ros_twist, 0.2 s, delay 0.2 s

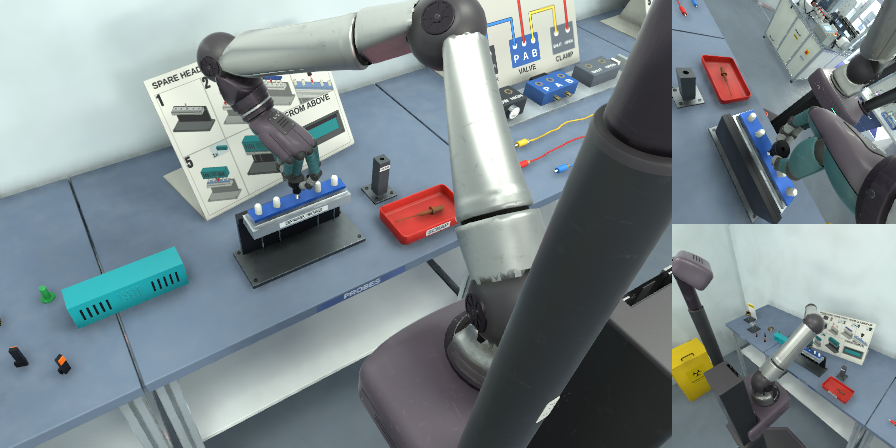R 500 80 1045, -1 0 -100, -84 -55 1, 21, tips 15 28 124, 23 63 125, 6 65 125, -10 43 56, -22 42 51. Base. Camera -160 380 1657, 61 -35 -71, -49 -87 1

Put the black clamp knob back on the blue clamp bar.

twist: {linear: {x: 0.000, y: 0.001, z: -0.012}, angular: {x: 0.00, y: 0.00, z: 0.00}}
gripper: {position: 0.007}
thumb: {thumb_x: 0.000, thumb_y: 0.000, thumb_z: 0.000}
index: {index_x: 0.000, index_y: 0.000, index_z: 0.000}
middle: {middle_x: 0.000, middle_y: 0.000, middle_z: 0.000}
ring: {ring_x: 0.000, ring_y: 0.000, ring_z: 0.000}
little: {little_x: 0.000, little_y: 0.000, little_z: 0.000}
cmd_vel: {linear: {x: 0.000, y: 0.000}, angular: {z: 0.00}}
